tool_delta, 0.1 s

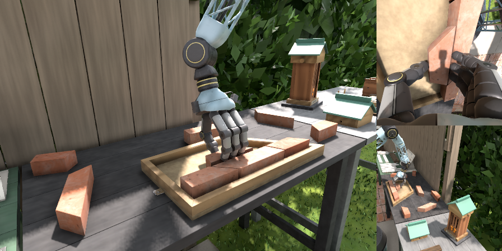R 89 292 625, 20 94 -29, 52 -35 -78, 53, tips 0 -38 176, 30 38 179, 0 38 178, -30 38 178. Base. Camera 363, -1 33 95, 100 4 0

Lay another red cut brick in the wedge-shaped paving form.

R501509503500500500513t500491500i500508500m500508500r500509500 B500500500
